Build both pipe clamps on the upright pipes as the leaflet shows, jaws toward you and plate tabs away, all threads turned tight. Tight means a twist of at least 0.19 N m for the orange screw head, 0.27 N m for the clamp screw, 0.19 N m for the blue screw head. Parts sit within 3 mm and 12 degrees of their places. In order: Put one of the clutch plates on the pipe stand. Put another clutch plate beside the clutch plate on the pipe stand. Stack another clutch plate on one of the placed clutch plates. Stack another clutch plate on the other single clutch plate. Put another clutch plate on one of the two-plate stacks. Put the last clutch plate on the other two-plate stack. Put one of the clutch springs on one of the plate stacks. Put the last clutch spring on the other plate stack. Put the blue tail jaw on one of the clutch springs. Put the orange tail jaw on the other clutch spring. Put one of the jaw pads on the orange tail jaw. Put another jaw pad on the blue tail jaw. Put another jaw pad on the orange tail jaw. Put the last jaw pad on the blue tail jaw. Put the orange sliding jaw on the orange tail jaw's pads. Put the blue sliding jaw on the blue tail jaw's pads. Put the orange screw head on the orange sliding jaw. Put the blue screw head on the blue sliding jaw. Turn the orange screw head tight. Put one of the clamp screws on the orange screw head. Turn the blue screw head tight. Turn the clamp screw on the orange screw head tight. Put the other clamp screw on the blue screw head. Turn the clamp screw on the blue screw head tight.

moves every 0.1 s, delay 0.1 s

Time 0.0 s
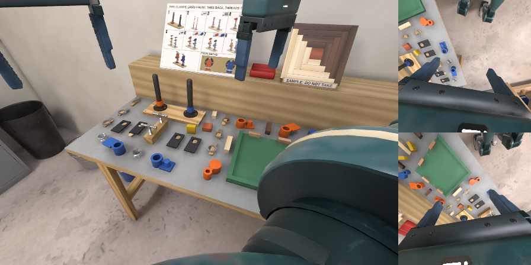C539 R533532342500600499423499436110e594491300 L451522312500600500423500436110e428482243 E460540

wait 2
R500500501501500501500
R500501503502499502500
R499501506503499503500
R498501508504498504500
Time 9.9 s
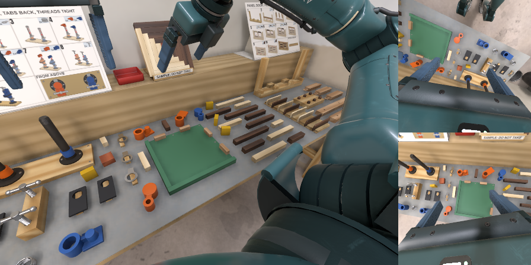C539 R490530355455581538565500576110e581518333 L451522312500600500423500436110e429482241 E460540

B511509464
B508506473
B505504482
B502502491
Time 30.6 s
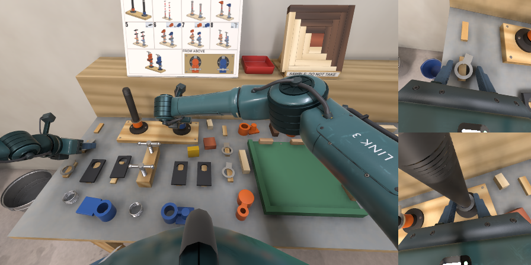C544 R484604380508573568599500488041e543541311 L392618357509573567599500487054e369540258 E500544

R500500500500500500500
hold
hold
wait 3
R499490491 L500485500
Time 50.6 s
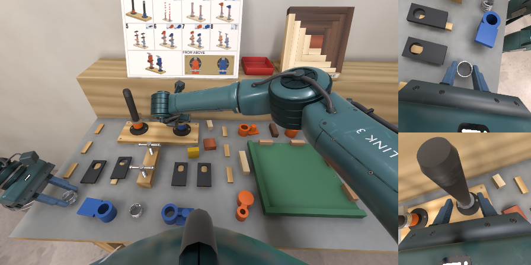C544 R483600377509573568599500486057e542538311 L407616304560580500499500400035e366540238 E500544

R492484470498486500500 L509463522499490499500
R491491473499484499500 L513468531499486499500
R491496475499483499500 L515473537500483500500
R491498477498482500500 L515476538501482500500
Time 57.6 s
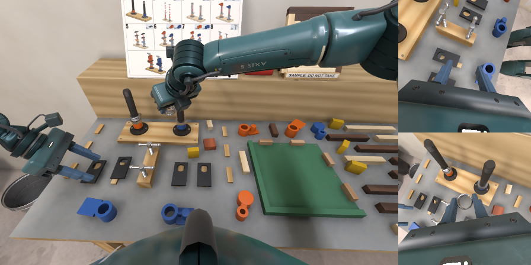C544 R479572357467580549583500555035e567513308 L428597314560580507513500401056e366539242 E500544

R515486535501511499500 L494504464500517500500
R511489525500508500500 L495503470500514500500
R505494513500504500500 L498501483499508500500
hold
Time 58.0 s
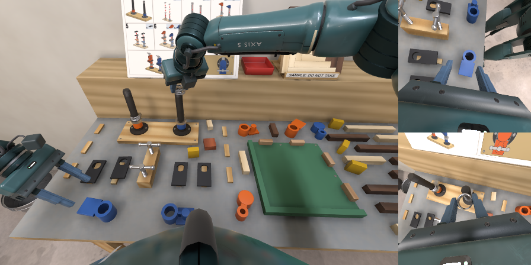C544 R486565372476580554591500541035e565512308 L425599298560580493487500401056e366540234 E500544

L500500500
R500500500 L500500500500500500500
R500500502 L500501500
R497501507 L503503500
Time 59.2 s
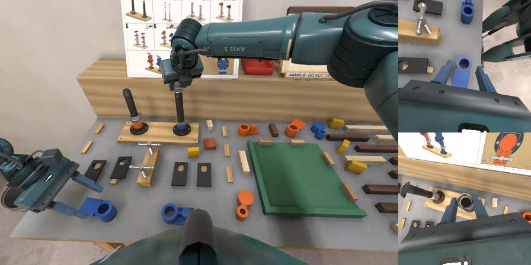C544 R483569380477580556592499539035e559517310 L434606295560580492486500401056e366540238 E500544

R500521500 L503508499
R500527500 L502508500
R500532500500500501500 L501508500
R500534500 L501508500
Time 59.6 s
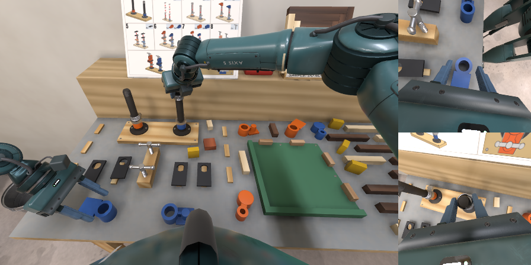C544 R483580380477580556592500539035e559523311 L435610294560580492486500401056e366540240 E500544

R500534499 L500508500
R500532499 L500508500
R499530500 L500509500
R500523500e495508501 L500508500
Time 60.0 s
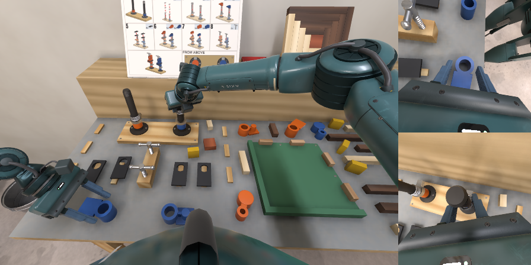C544 R483593380476580556592500539035e558529312 L436613295560580492486500401056e366540241 E500544

R500516500e498506500 L500507500
R500506500e500504500
Re499500500
R500500500
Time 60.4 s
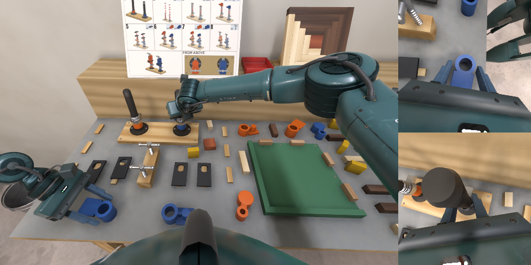C544 R483600380476580556592500539035e556532312 L436616294560580492486500401056e366541242 E500544

R500500500500500500517 L500500500500500500479
hold
hold
hold
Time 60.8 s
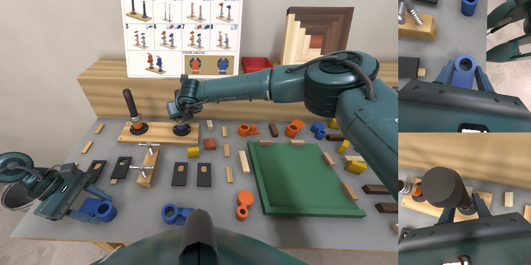C544 R483601380476580556592500539047e556532312 L436616295560580492486500401046e366541242 E500544

hold
hold
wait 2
R505489492500499500500 L500484500
R511478483499497499504 L501468502500498500500
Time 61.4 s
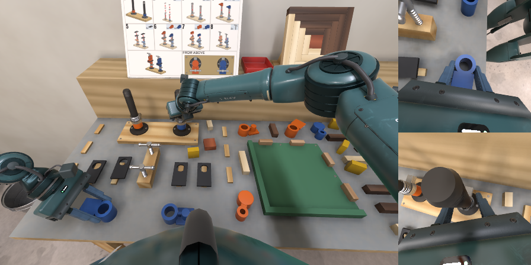C544 R483600379476580556592500539052e556532312 L436615294560580492486500401044e366541242 E500544

R523478476498492498500 L508458513500492500500
R535487473496485497500 L515456524500485500500
R543496475494480496500 L521459534500479500500
R546502478494478495500 L523465538500475500500
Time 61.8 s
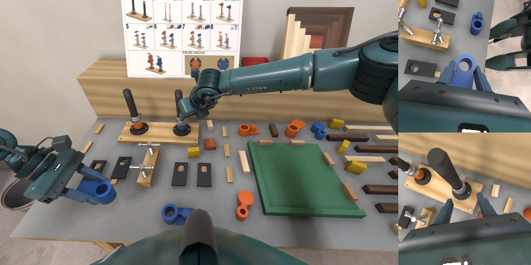C544 R495592369471583548584499554056e571524310 L440598302560580502503500400044e366539240 E500544

R547504485495477493500 L523467540500473500500
R548504492496476492500 L522468539500474500500
R549505497496476492500e520506493 L522469539500474499500e508487534
R549505501497477492500e525508488 L522472539500473499500
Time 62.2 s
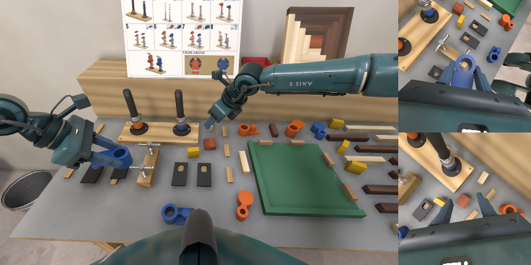C544 R515594363466589531561496579056e591525304 L450584319554580524541500409044e367537251 E500544

R549503504499477492500 L521473540500473500500
R550504505499477491500 L522476539500473500500
R550504507499477491500 L521479538500473500500
R549503509499477491500 L520481537500474500500
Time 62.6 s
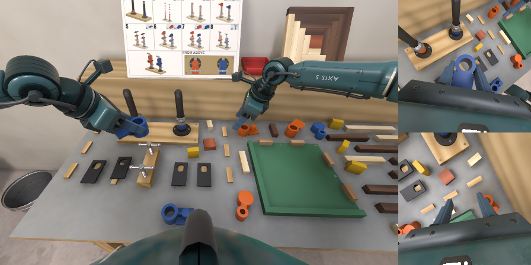C544 R540595365470594516525492596056e602530298 L461572339538580546577501436044e377527273 E500544

R549504509499476491500 L520483538500474500500
R550503511500476491500 L521484538500473499500
R550504511500477491500 L520485537500473499500
R550503512500477491500 L519486535500474500500
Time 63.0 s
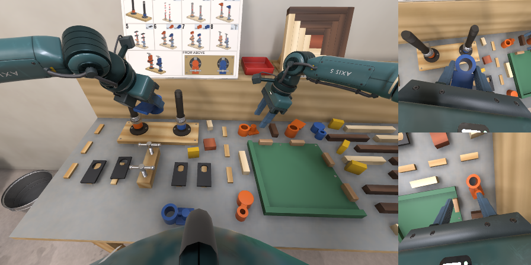C544 R559597369478597507494491599056e603532298 L469566353520580556594500466044e389521287 E500544

R550503512500477491500 L517488531500477500500
R550503512500477491500 L514490525501481500500
R549503512500477491500 L507494513501489500500
R548502512501478491500
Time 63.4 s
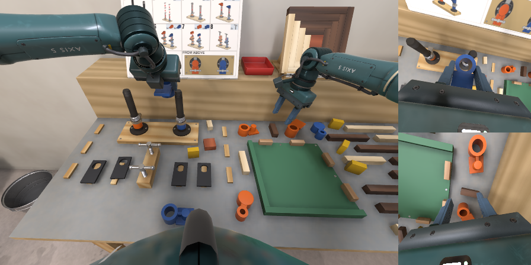C544 R584598375491600501455495589056e599535301 L475561366501580560600500498044e408515300 E500544

R541502510500481493500
R531502508500485494500
R517501505500491496500 L500499500
hold
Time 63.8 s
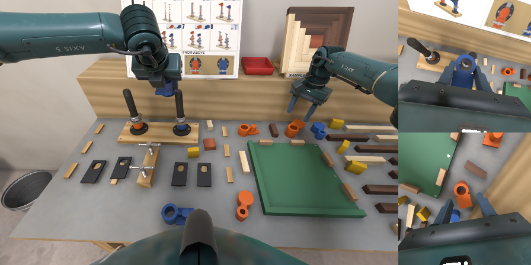C544 R597599378499600500437500578056e594537303 L475561366501580560600500498044e408515300 E500544

hold
hold
R501504499501500500500 L507500510
R502508499 L513501521
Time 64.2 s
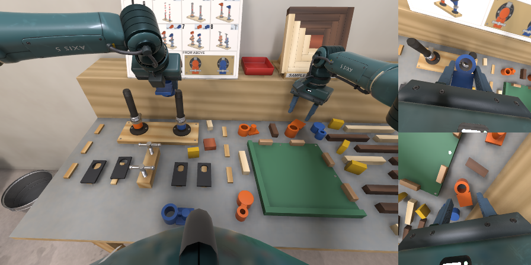C544 R598599378500600500436500577056e593537304 L476561367501580560600500498044e408515300 E500544

R503512499 L515502524
R503513499 L513502521
R502512498 L508504512
R502511499 L502507503
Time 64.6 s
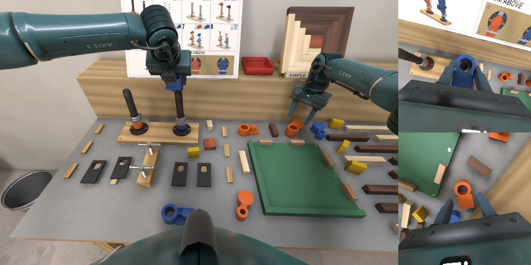C544 R599604378500600500436500577056e594539303 L481563376501580560600500498044e417517305 E500544

R501509500 L500509499
R500508500 L499510499
R500508499 L500516500
R500508499 L500524500
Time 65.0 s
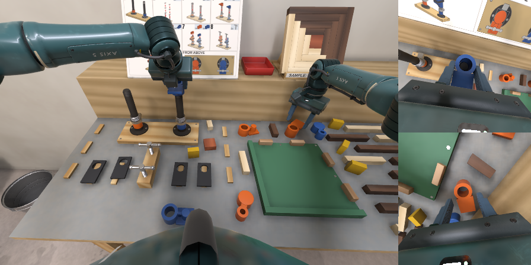C544 R600609378500600500436500577056e594542304 L481568377501580560600500498044e417519305 E500544

R500508500 L500530499e501511503
R500508500501500500500 L500532499e501512503
R500508500 L500533499e501515503
R500508499 L500531499e502515503
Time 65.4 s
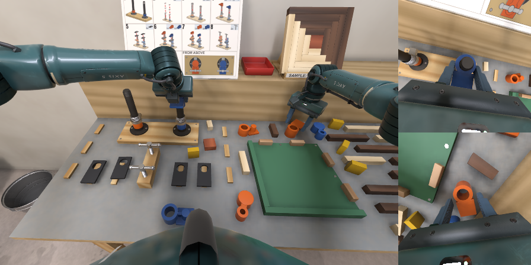C544 R599612377500600501436499577056e594544303 L481582377501580560600500498044e417525307 E500544

R500508500 L500524499e501512502
R500506500 L500515499e500508501
R500503500 L500507499e501504501
hold
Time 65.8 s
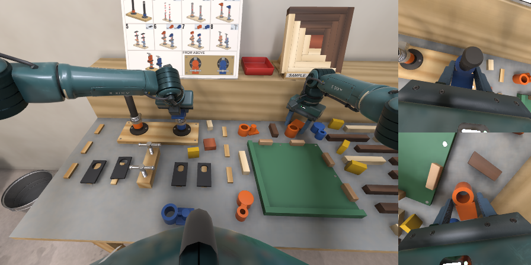C544 R600615377500600501436499577056e593545304 L482592377501580560600500498044e418530308 E500544

hold
R500500499500500500479 L500499500500500500516
hold
R500500500
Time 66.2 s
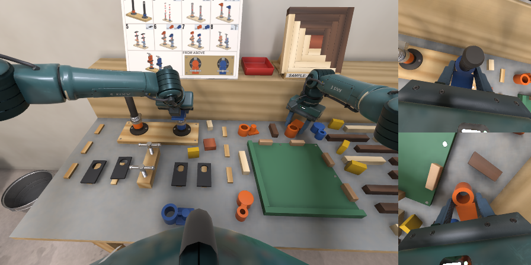C544 R600616377500600501436499577044e593546304 L482592377501580560600500498054e418531308 E500544

hold
hold
hold
R500486500 L499490491
R498472500500501500500 L500481481499500500500
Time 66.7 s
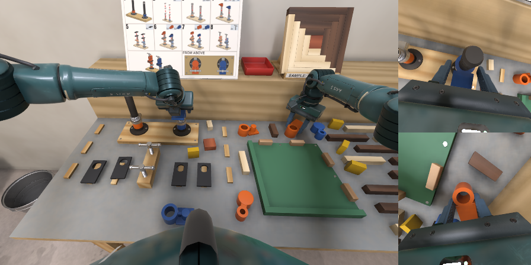C544 R599615377500600501436499577044e594545303 L481592376501580560600500498060e417530307 E500544

R489461499500508500500 L502479468498500499497
R477458498500517500500e507472497 L504484457497499500500e489485493
R468464498500523499500 L505494452495499500500e494487495
R464472496500527499500 L507501450493499500500
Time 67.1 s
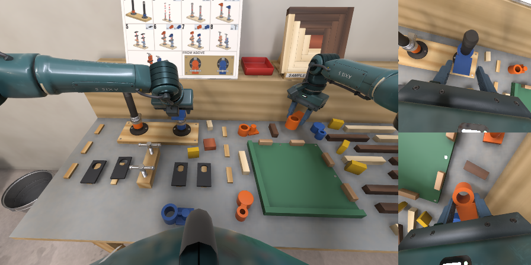C544 R594601377500600501447499585044e596536302 L482584364501581558600500498057e413525305 E500544

R460477496500529500500 L511505449490499500500
R460477496501529500500 L516507450488499501500
R460476496501529500500 L520509453485498501500
R461476496500529500500 L522509457484498500500
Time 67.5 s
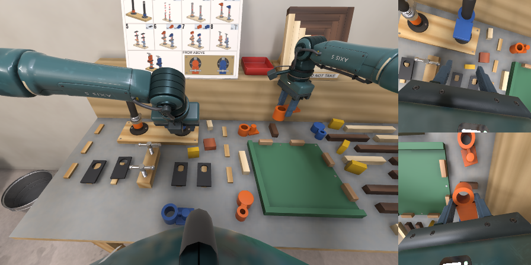C544 R578591375501600501486499599044e595529302 L487585342500588547600500500057e415523305 E500544

R461477496500529500500 L520508466485498500500e519502507
R460477496500529500500 L516506474488499500500e516501505
R460476496500530500500 L509503486
R461476496500529500500 L503501495498500500500
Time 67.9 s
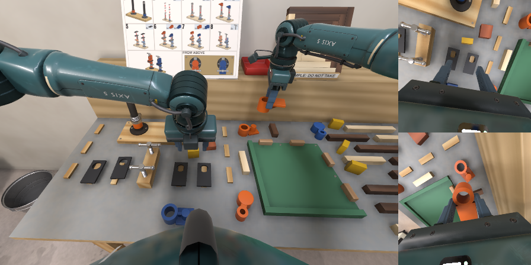C544 R560581374500600500530500595044e589523304 L496588327499596527600500502057e423524308 E500544

R461477496501529500500
R461477496501529500500e476484504 L500500500
R461477496500529500500e472484504
R460476496500529499500
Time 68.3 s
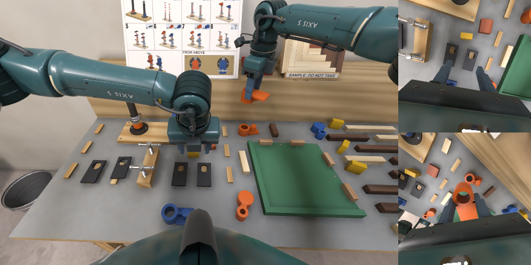C544 R542571372500600500568499573044e579517306 L497589325499597526600500502057e424524309 E500544

R461477496500529499500
R461477496500529500500
R461477496500529500500
R462477496501528500500
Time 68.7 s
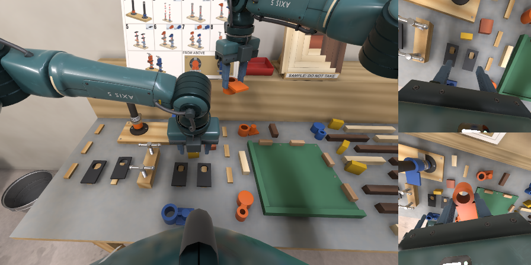C544 R525562370501600500593499537044e565512307 L497589325499597526600500502057e424524309 E500544

R467480496501524500500
R475485497500519500500
R486492499500511500500
R496497499
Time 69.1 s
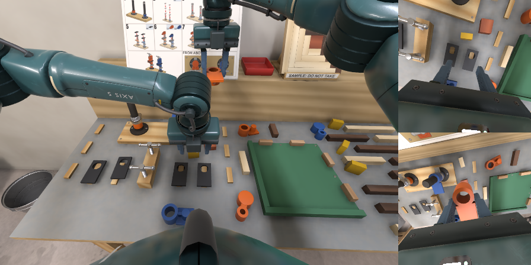C544 R511553369500600500600500501044e551510307 L497589325499597526600500502057e424524309 E500544

hold
hold
hold
hold
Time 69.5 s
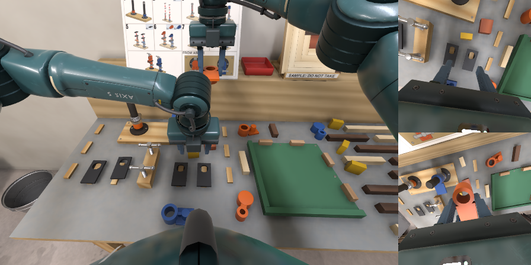C544 R509553369501600500600499498044e550510307 L497589325499597526600500502057e424524309 E500544

hold
B500504500
B500508500
B501513499
B502517499
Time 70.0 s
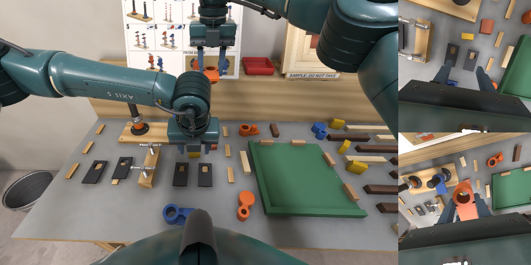C544 R510553369501600500600499498044e549510307 L497589325499597526600500502057e423524309 E500544

B502520499
B502524500
B502527499
B503530499
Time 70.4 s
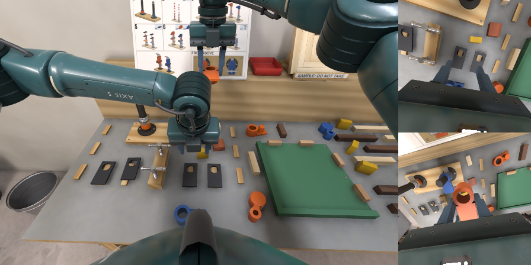C544 R509553369501600500600499498044e549510307 L497589325499597526600500502057e423524309 E500544

B503532499
B503534499
B503535498
B504537498
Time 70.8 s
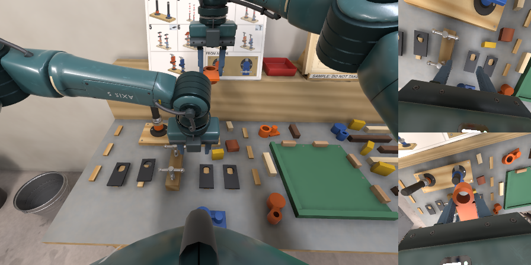C544 R510553369501600500600499498044e548510307 L497589325499597526600500502057e422524309 E500544

B504537499
B503537499
B503537499
B503536499
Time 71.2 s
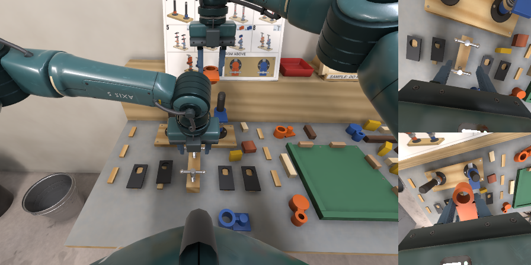C544 R510553369501600500600499498044e548510307 L497589325499597526600500502057e422524309 E500544

B503535499
B503533498
B503530498
B503527499
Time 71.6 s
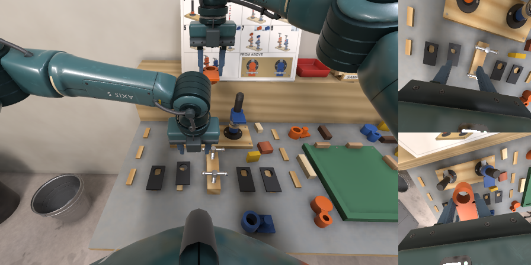C544 R510553369501600500600499498044e550510307 L497589325499597526600500502057e424524309 E500544

B503525500
B502521500
B501518499
B501514499
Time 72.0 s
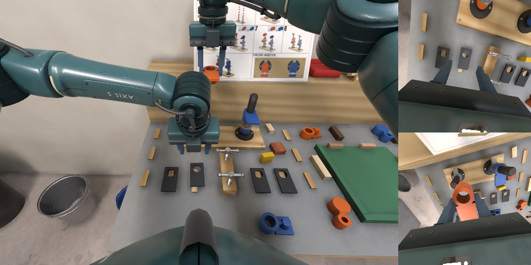C544 R510553369501600500600499498044e550510306 L497589325499597526600500502057e424524309 E500544

B501510499
B501505500
hold
hold
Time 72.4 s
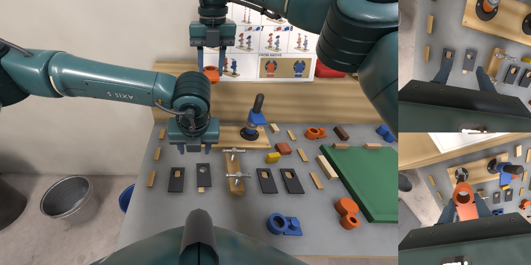C544 R510553369501600500600499498044e550510307 L497589325499597526600500502057e424524309 E500544

hold
hold
R497507495 L504508499
R495516491 L508517499500499500500
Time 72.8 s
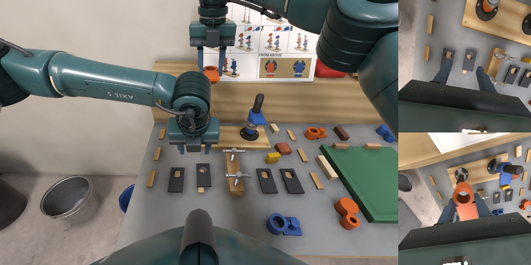C544 R510553369501600500600499498044e550510307 L497589325499597526600500502057e424524309 E500544

R495518489500499501500 L512524499
R496515490 L513527499500499500500
R497508494 L512524499
R499502498 L508517499501499499500
